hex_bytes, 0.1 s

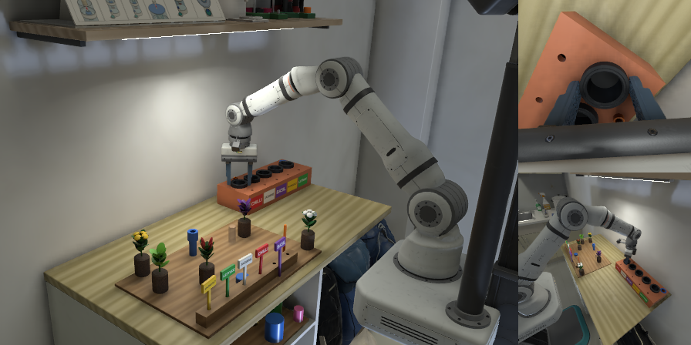R -45 579 1474, 1 100 0, -100 1 0, 55. Base. Camera 665, 1 35 94, 100 -3 0

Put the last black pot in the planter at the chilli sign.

8008008008008008005DC800800800
